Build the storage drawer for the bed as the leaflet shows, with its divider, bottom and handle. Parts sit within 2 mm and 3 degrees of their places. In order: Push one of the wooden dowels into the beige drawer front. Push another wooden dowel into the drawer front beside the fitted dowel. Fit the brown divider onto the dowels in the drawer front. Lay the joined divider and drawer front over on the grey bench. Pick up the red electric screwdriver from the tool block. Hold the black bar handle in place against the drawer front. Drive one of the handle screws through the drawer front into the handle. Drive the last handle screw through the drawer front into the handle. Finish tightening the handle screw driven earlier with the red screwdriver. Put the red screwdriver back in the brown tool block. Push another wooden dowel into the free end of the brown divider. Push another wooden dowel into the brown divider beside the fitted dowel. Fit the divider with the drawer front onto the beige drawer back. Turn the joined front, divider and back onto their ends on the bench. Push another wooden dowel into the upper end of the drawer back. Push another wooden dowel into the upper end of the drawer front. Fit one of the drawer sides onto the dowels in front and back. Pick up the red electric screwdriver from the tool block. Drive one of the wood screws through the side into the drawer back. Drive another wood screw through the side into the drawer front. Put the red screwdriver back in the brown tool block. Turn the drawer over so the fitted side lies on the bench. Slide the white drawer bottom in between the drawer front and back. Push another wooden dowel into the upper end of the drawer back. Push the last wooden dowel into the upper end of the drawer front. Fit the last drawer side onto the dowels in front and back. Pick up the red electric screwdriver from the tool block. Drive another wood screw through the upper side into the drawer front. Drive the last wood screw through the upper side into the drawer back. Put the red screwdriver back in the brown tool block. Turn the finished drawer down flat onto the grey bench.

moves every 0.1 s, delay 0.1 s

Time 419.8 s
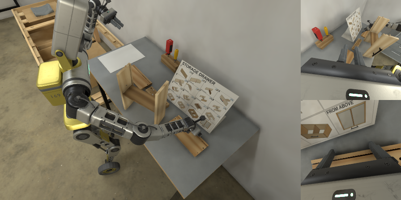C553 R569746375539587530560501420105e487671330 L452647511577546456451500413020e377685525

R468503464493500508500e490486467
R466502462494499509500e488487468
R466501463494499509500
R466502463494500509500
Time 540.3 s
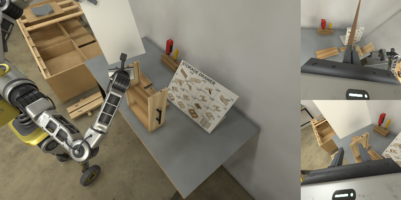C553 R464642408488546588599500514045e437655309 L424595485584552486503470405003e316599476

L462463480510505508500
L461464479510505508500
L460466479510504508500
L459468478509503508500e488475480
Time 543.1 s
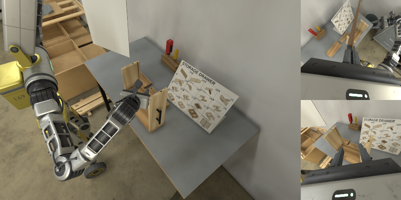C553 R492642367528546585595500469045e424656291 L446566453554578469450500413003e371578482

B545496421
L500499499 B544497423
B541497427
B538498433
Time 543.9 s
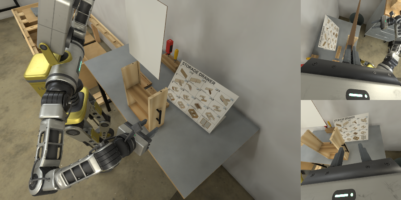C553 R500642324558546568576500435045e408656281 L490566421538578451421500439003e432578477

R500499501 B514499476
L499499501 B507500486
R500499501 L498499502
hold
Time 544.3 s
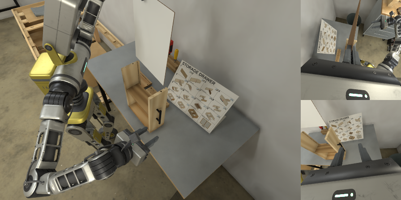C553 R500642319561546565573500431045e406655280 L494566417536578449418500443003e439578475

hold
hold
hold
hold
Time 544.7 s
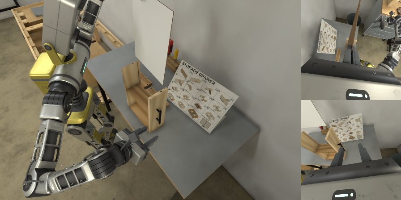C553 R500642319561546565573500431045e406655280 L494566417536578449418500443003e439578476

hold
R498504507501499500540 L500501501
R496509517503497500540 L500503502500499500500
R493513531506495500540 L500505504499498500500
R489515544509492500525 L500506504499498500500
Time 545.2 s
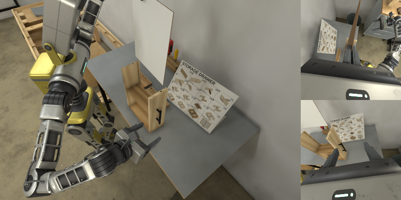C553 R499644324559544568575502433085e405659280 L494567417536578450419500442003e439578478

R486514553509489500500 L500506504
R485509556508487500500 L500504503500499500500
R485503555507485500500
R485498553505485500500 L500500501
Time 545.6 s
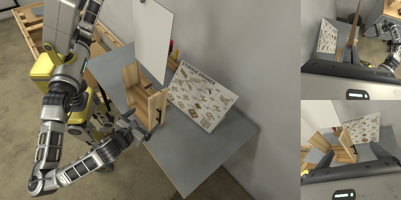C553 R493649347547535581584510447110e407660281 L494569419537578450420500440003e439579481

R488495542502487500500
R492494529500491500500e512472496
R493494522500492499500e515496501
R492491526499491499500e527518507
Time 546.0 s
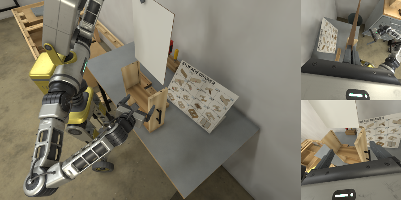C553 R489647363532532589592511463110e412651279 L494569419537578450420500440003e439579481

R491487531498490499500e536522511 L500499499
R490483536496489499500e546516516
R489479540494487498500
R488474542492487498500
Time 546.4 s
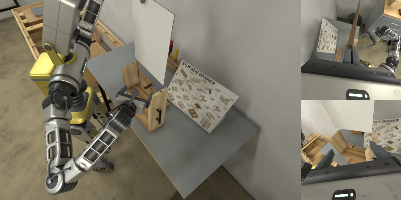C553 R485642377518536592597509477110e432658286 L494569419537578450420500440003e439579481

R489470541491488498500
R490472534491490498500
R492479524494493498500
R496486513497496499500
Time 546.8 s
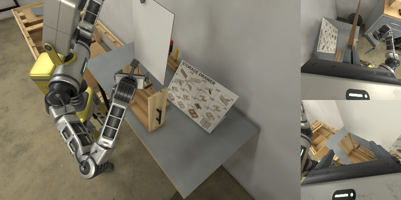C553 R480630393504547588600504493110e453652299 L494569419537578450420500440003e439579481

hold
R499498500
hold
hold
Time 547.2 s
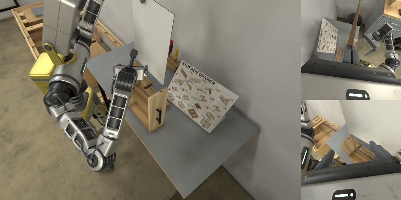C553 R480628395502548587600504495110e454651300 L494569419537578450420500440003e439579481

R500500500
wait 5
L499501501
L498503501499500499500
L497506501498500499500
